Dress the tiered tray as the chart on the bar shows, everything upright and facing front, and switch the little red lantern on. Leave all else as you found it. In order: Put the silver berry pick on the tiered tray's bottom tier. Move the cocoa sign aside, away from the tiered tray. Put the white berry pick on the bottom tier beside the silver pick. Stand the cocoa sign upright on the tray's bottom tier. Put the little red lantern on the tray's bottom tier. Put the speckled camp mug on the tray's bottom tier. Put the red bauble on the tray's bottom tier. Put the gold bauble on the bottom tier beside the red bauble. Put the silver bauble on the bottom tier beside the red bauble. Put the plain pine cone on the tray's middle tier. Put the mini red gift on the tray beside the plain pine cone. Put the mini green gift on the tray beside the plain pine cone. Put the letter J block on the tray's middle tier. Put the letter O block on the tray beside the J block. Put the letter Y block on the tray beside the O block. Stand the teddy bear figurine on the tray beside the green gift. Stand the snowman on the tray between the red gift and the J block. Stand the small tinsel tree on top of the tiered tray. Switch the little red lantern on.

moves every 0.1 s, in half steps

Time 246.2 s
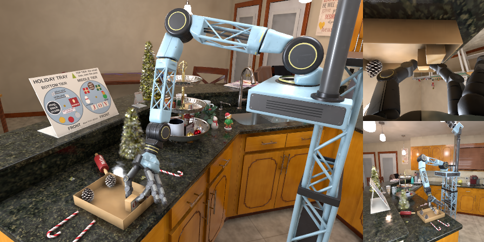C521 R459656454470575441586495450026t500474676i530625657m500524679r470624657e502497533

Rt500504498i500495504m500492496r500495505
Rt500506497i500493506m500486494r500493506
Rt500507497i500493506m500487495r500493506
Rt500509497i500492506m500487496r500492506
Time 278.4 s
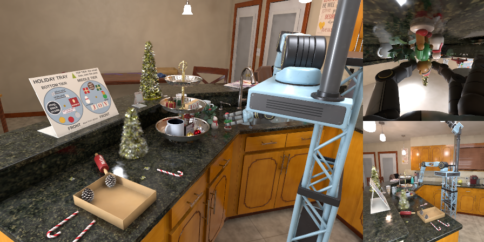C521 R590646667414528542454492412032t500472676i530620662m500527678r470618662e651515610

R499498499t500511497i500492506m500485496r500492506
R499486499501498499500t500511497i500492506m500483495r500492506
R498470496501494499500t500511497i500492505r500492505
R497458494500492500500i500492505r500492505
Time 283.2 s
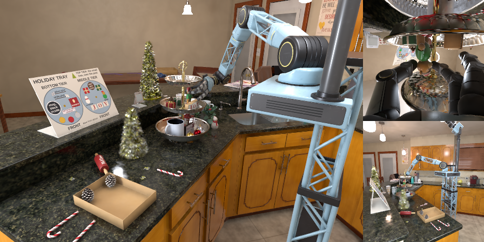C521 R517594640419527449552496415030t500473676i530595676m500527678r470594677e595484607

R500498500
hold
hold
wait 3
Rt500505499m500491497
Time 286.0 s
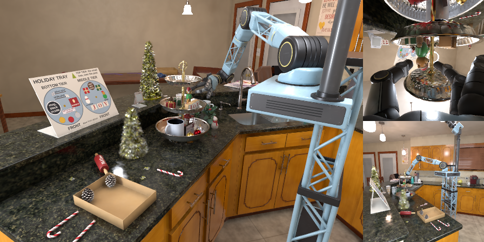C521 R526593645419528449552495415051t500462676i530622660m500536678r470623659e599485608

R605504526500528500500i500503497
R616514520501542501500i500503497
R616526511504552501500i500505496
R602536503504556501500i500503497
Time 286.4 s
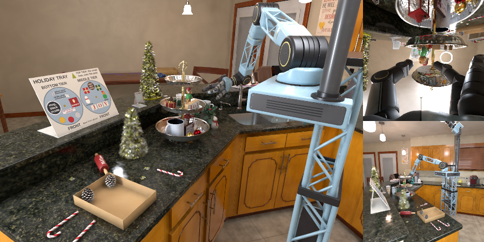C521 R545595650409528468532495405050t500462676i530620661m500535678r470622659e616479607

R586540499506558500500e592476488
R571544498504560498500i500504496
R561544497504560498500i500503497
R548546496506560500500
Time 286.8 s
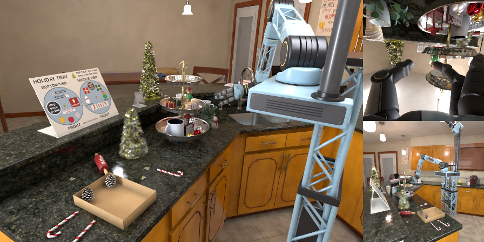C521 R562604651405528510490499401049t500462676i530620661m500535678r470622659e633476605

R538544498506560500500
R533544501506560500500i500503497
R526540502508560500500
R519538507510560501500i500503497
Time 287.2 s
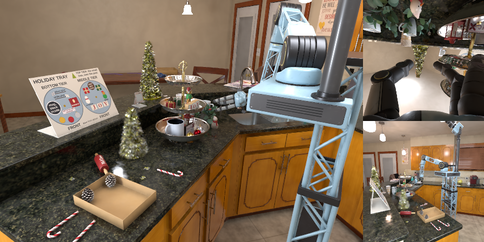C521 R572614652420526554445504416049t500463676i530618663m500535678r470622659e642481606

R513536512511560500500i500503497
R506536520511560500500i500503497
R499536524511560500500
R491536530511562500500i500505496e465590525
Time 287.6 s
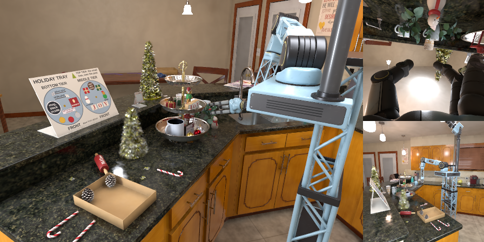C521 R575621656449522583416509446049t500463676i530616665m500535678r470622659e641495610

R482540533510562498500e457604522
R471548536507558498500e448608520
R464554535506554500500i500505496e441610516
R464552524501540501500i500505496
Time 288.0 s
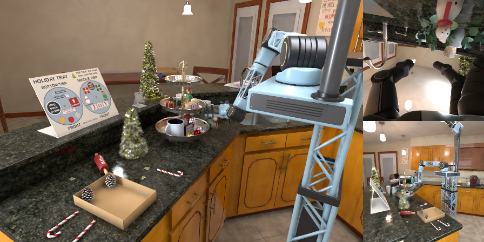C521 R571631664486518597402512483049t500463676i530621660m500535678r470622659e631516614

R469546512499526501500
R480524506499514501500
hold
Ri500502498
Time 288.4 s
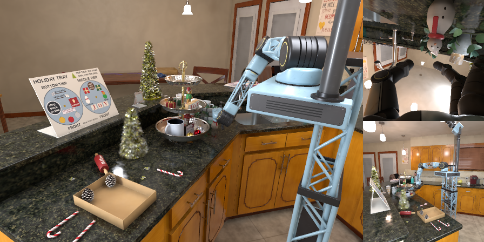C521 R568637665498519598401512496049t500463676i530623659m500535678r470622659e626524614

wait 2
Ri500503497
hold
R499500501
hold
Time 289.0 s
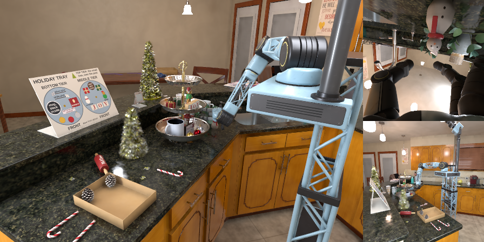C521 R567637666498519598401512496049t500463676i530623659m500535678r470622659e625524614

R499500501
hold
hold
R492504520497500500500e503500500
R484510537494500503500e503500500
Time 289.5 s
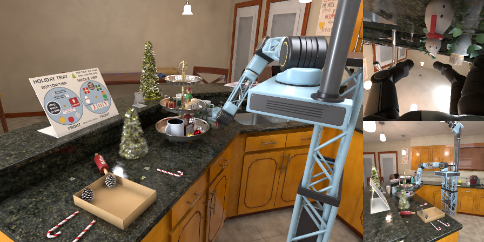C521 R566638668498520598401511496049t500463676i530623659m500535678r470622659e625524614

R484526534490498504500e500504500
R485540516487496505500e501514499
R493548490487496502500e504522498
R496544472489496503500e504522498
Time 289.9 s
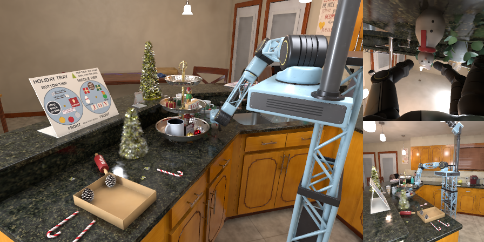C521 R564646670496527596401509493049t500463676i530622659m500535678r470622659e626527614

R500540459492500503500e504526498
R499522463496502504500
R501514476
hold
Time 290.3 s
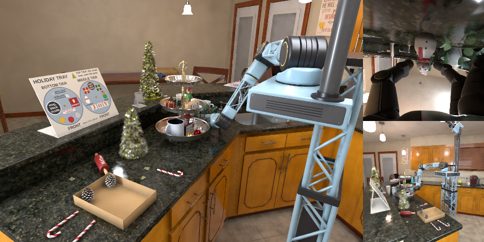C521 R564651664496530595400506493049t500463676i530622659m500535678r470622659e626532614

hold
Rt500502500i500502498m500499500r500502498
Rt500505500m500495500
Rt500509500m500492500
Rt500511500m500490500
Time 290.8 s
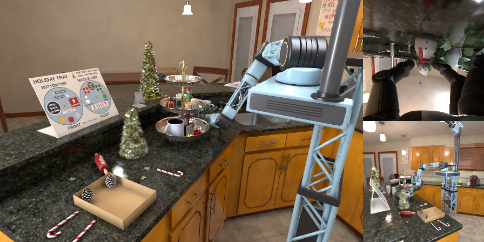C521 R564651664495530595400506493041t500467676i530622660m500531678r470622660e626532614

Rt500512500m500489500
Rt500511500m500489500
Rt500503499m500496499
Rt500505497i500499501m500489495r500499501
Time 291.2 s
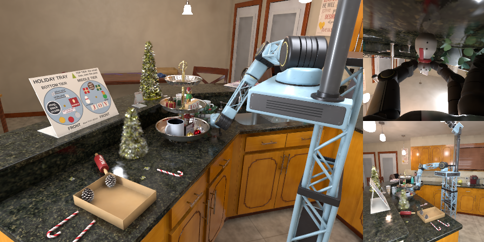C521 R564651664496530595400506493028t500474677i530621660m500526679r470621660e626532614

Rt500509495i500495504m500482492r500495504
Rt500510496i500492506m500484494r500492506
Rt500512496i500491507m500483495r500491506
Ri500492506r500492506
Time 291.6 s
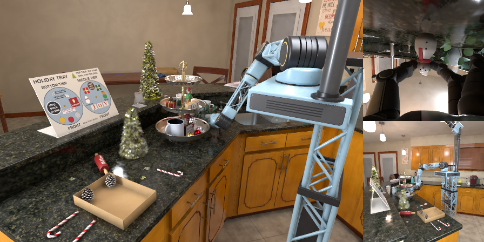C521 R564651664496530595400506493026t500474675i530614666m500524677r470613666e626532614

Ri500492505r500492505
R503494500i500496502r500492505
R509490503i500498501m500483494r500495503
R514484502501502499500i500495503r500494503
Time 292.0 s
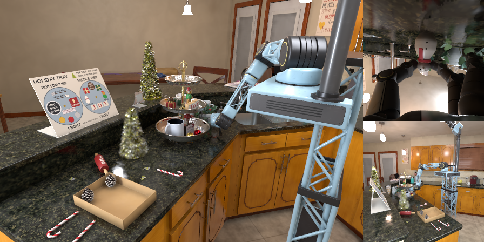C521 R565650664496530595400506493026t500474675i530607670m500524678r470605672e626531614

R518480504i500493504
R521474504501500499500e520478500
R524472501501500499500r500496502
R517480500i500497501r500496502
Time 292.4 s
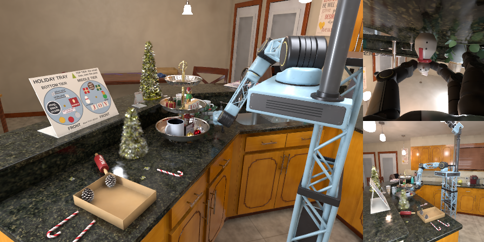C521 R568646665496529596400507494026t500474675i530601674m500524678r470600674e630526614

R506492500
Ri500497501r500497501
Ri500496501
hold
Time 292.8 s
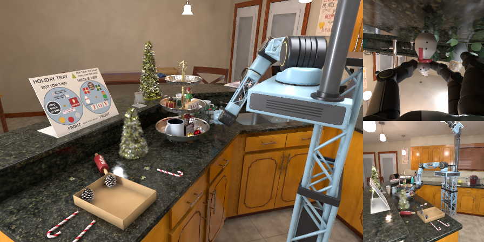C521 R570645665497529596400507494026t500474675i530596675m500524678r470595676e630525614

hold
R514476497
R530450492
R539424476500496500500e545428493
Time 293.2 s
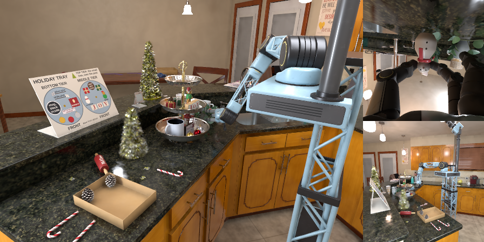C521 R572640664497529596400507494026t500474675i530594676m500524678r470595676e632520614

R536414454499490501500e552412489
R532408431500480503500e552404483
R528410413500474503500e548402479
R526428406501472501500e545420479
